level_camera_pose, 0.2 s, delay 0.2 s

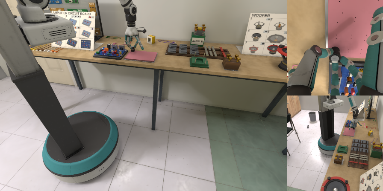R -91 405 1125, 0 100 0, -89 0 -45, 25, tips 0 -21 147, 110 -36 132, 12 16 147, -12 17 147, -110 -36 132. Base. Camera 1239, 0 63 78, 100 1 0
R477601531500600500411500455025t500500500i500500500m500500500r500500500l500500500 B500500500

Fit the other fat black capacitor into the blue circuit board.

R477600531500600500411500455010t500505498i490503508m497496498r503496498l508503506
